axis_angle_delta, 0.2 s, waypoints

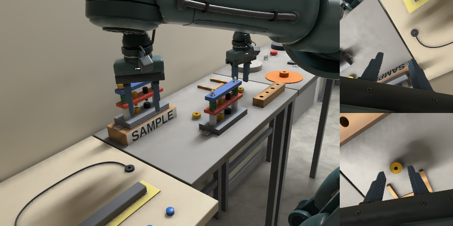R 451 -223 49, -1 0 -100, 26 96 0, 44. L 430 289 152, 0 0 -100, 71 71 0, 51. Base. Camera -59 717 456, 61 -65 -45, -75 -66 -7

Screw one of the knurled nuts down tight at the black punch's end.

right position: 0.0 -0.1 -1.3
left position: 0.0 0.0 0.0
base: 0.0 0.0 0.0
